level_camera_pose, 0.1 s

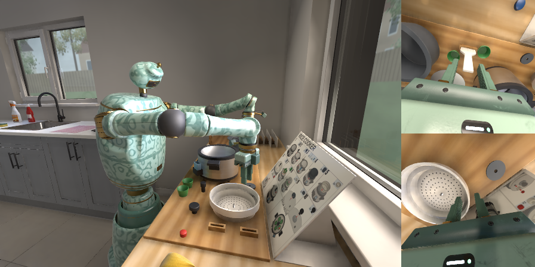R 175 359 663, 0 100 0, 69 0 72, 30. L 266 285 1009, 1 100 0, -25 0 -97, 45. Base. Camera 457, -1 24 97, 100 3 0
R544590416500600500569500572030 L567571502501600500475500403045 B500500500

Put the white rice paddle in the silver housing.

L567572502
